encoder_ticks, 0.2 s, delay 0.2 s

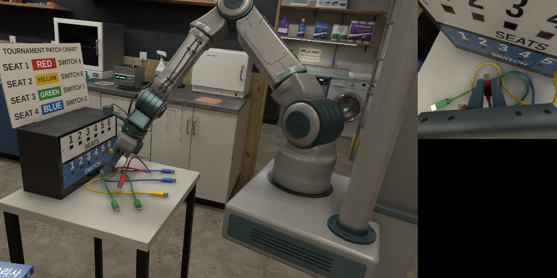R joints 24 46 47 122 -111 17 -106, 558 174 63, 40 31 -86, 62 -79 0, 13. Torso joints 544. Base. Camera -46 743 453, 43 -84 -33, -87 -48 10
2319,2577,2583,3434,791,2240,842,13,544,0,0,2048

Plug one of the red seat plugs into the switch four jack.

2340,2594,2620,3439,713,2401,1110,0,544,0,0,2048
